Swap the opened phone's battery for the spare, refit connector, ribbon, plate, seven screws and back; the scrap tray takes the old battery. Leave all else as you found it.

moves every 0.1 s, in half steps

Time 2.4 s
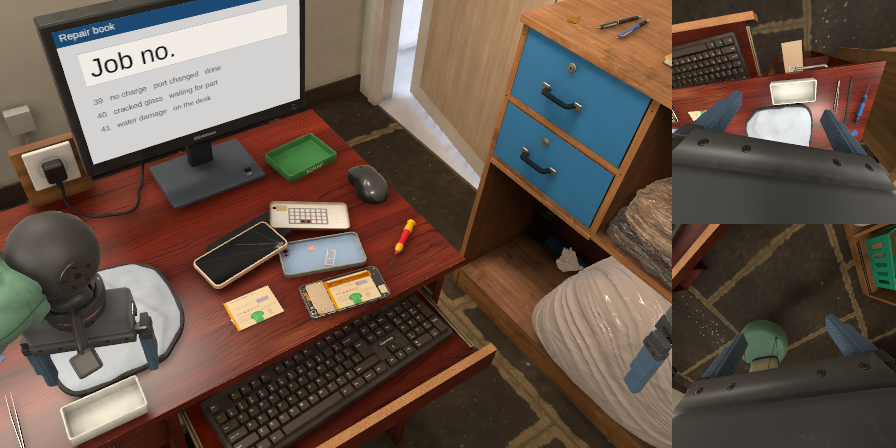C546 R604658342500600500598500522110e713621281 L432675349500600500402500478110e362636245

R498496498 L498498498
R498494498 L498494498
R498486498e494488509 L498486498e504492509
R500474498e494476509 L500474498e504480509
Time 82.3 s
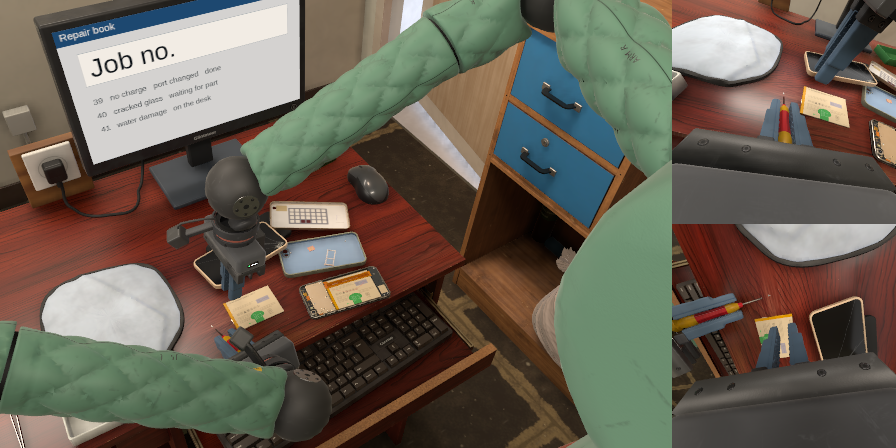C546 R463700402488599494442498582013e580584439 L462706384444541572579500561013e387622318

R610496526482512530500 L509486502491500495500
R607496523482512530500 L515476507479502490500
R606498521482512530500e678546487 L531468519457506479500e481490476
R605494522484512528500e668540474 L550464530435512471500e475536452
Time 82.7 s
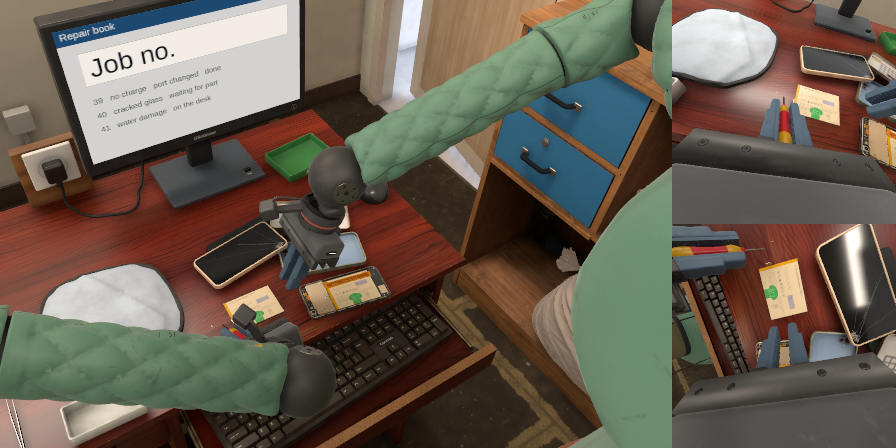C546 R488699408463591482451497587013e619591439 L466702386448555565580504560013e385619316

R605494522484512528500e665542463 L562464538422520462500e488578450
R607494523482512530500e664546448 L568470543419528459500e514602475
R598502521482512527500 L573478547420538458500e538594509
R569514506487508521500 L576488547430546461500e547546546
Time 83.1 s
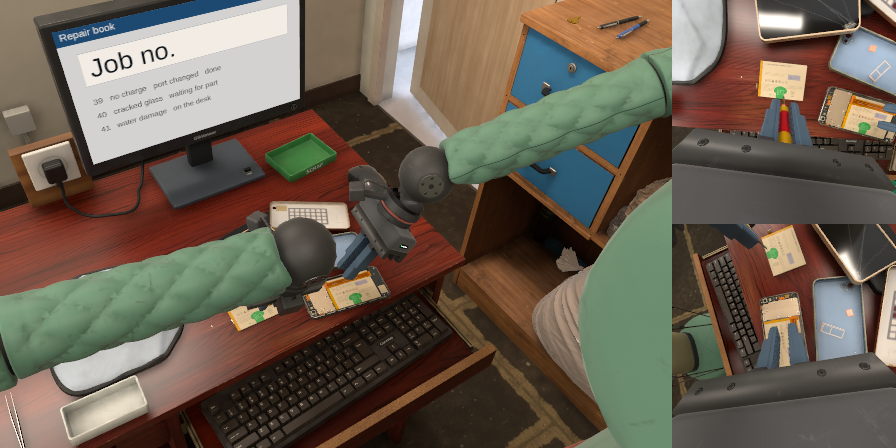C546 R511699413444579476460499591013e655599428 L480696395478594527592510538013e387637312

R535526493491506513500 L574496543444560470500e552506569
R504530483 L574506537462576480500e554494573
R490522484 L560512525479578490500e546490561
R492510488 L536514510493564496500e527478542
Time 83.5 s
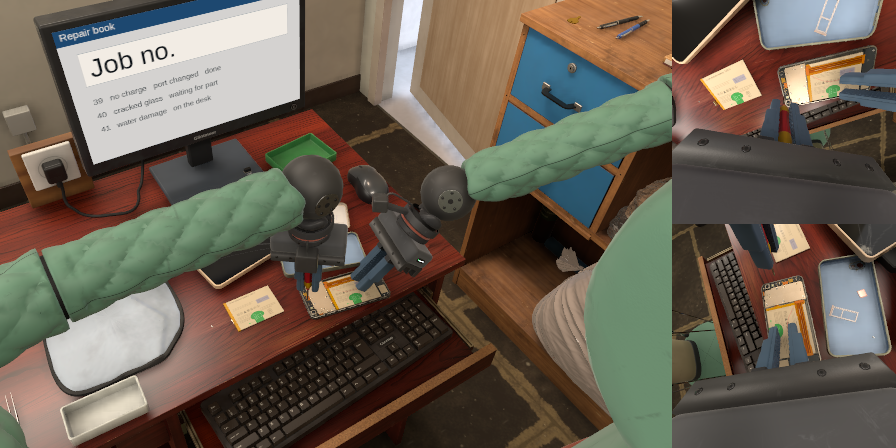C546 R514705412438574474462500592013e659604426 L495697404499600500599501487013e397636325

L514510499498542499500e511482520
R500496494 L505502497500520500500e506492511
hold
hold
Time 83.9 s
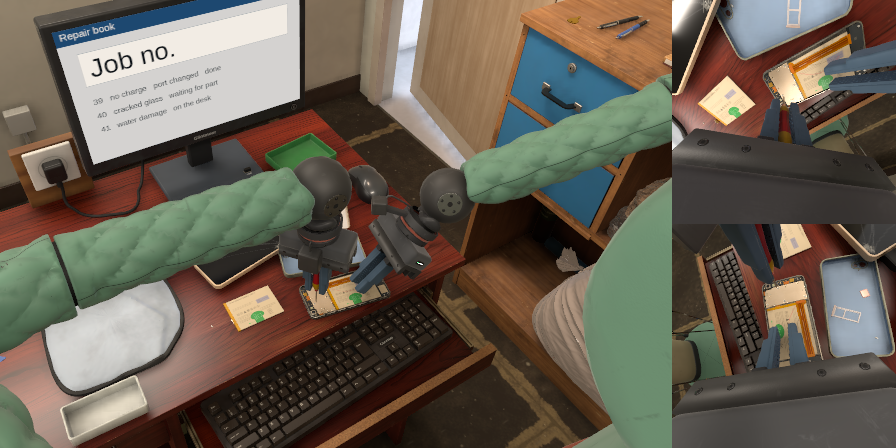C546 R514705411438574475462500593013e659604426 L497699404499600500595500468013e398633328

hold
hold
hold
hold
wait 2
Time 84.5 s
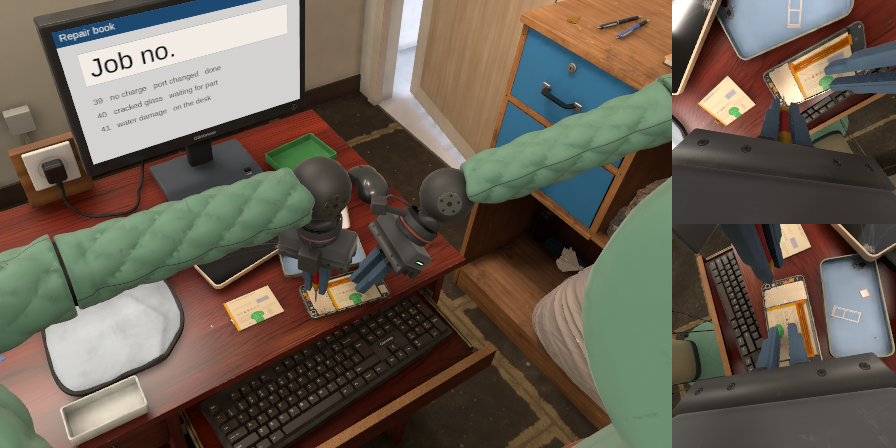C546 R514705411438575474462500593013e659604426 L497699404499600500595500468013e398633328

R497496495 L495498496
hold
L498496496
hold
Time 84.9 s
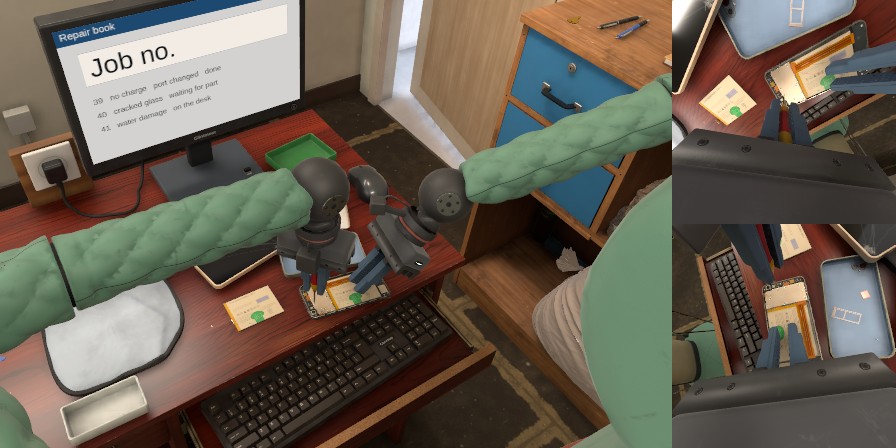C546 R514705411438575474462500593013e658604426 L497699404499600500595500468013e398633327

hold
R498502496 L500498497501500498500
R500508494 L500498497
R500510494
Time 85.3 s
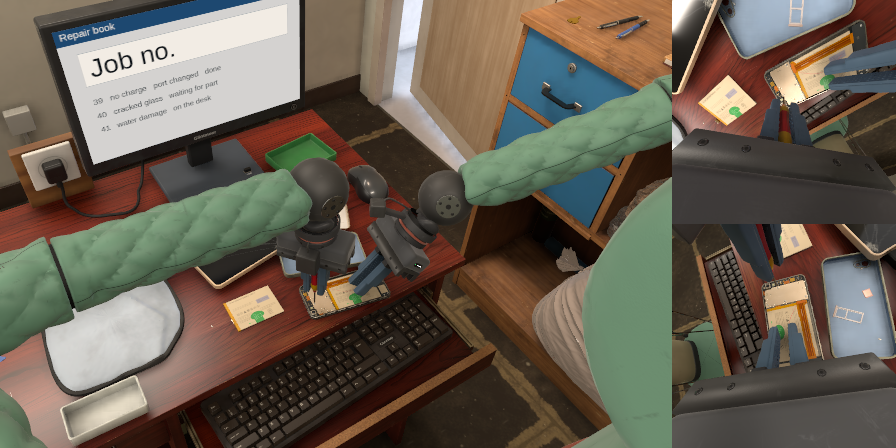C546 R514707411438575474462500593013e658604426 L497699404500600500595500468013e397633327

R500508497 L501496498
R500508497
R501508496
R500508494
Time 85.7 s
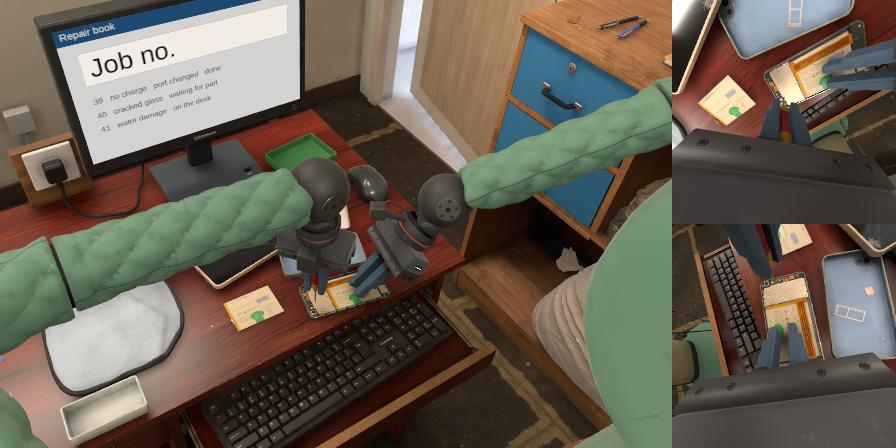C546 R514708411438574475462500592013e658605426 L497699404500600500595500468013e397633327

R500508494500500500500
hold
hold
hold
L498500499
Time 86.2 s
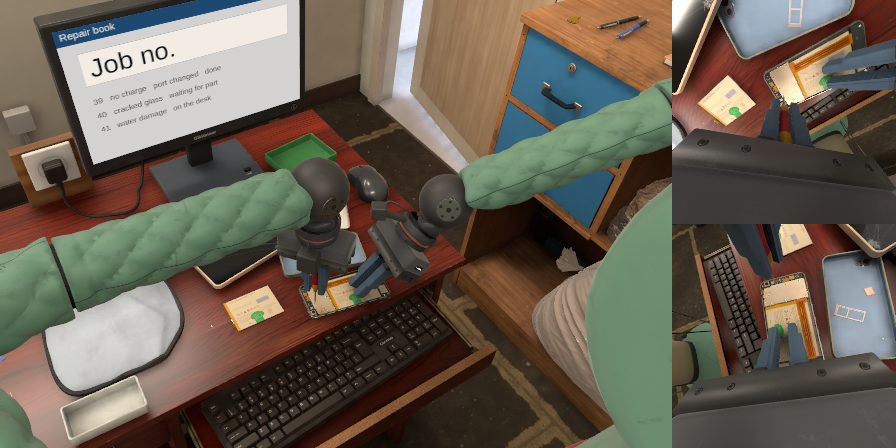C546 R514708411437574474462500592013e658606426 L497699404500600500595500468013e398633327

L497502500
hold
L498500499
hold
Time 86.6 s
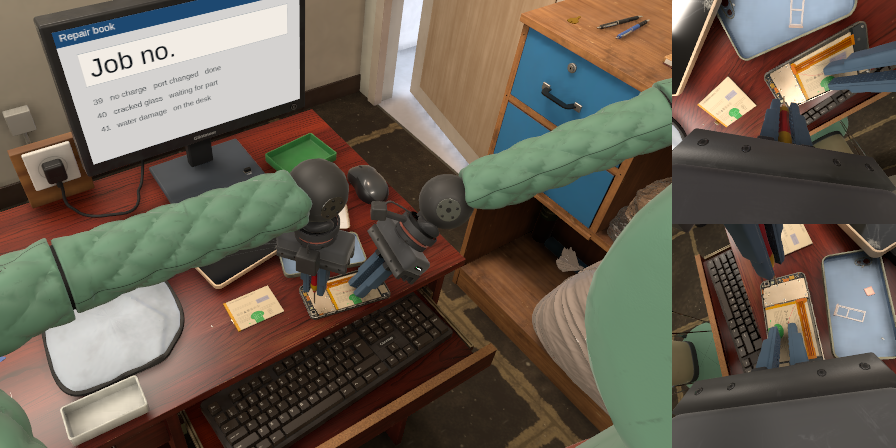C546 R514708411437574475462500592013e658606426 L497700404500600500595500468013e398633327

L500500497
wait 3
L498498499
L498494499
hold
L500496497
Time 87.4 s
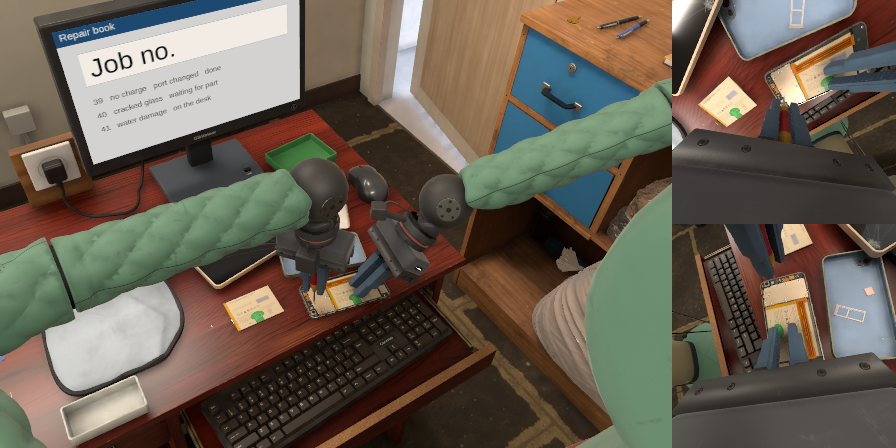C546 R514708411437574474462500592013e658606426 L496700404500600500595500468013e397633327

L500500497
hold
L501500498
hold
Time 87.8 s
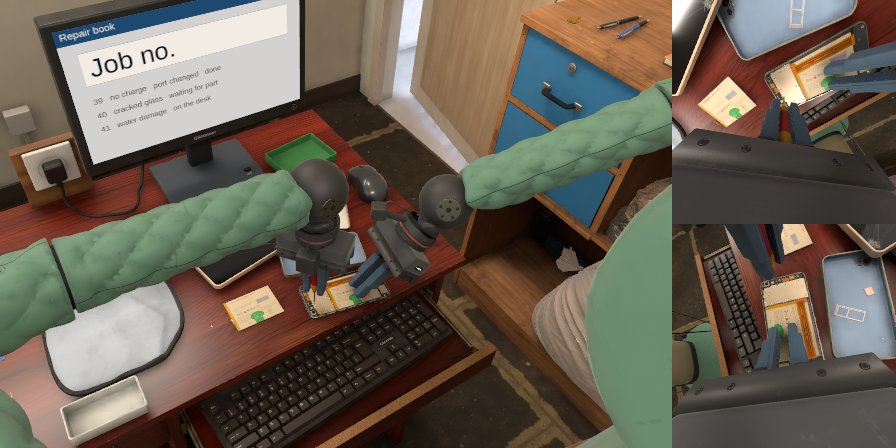C546 R514708411437574474462500592013e658606426 L497700404500600500595500468013e398633327

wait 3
L498496499
L498494499
hold
L500498497
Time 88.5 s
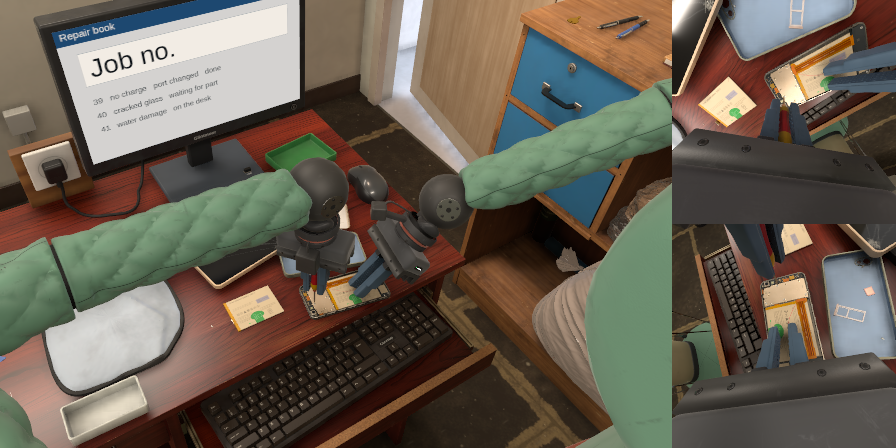C546 R514708411437574474462500592013e658606426 L497700404500600500595500468013e398633327

hold
L500500497
hold
L500500497
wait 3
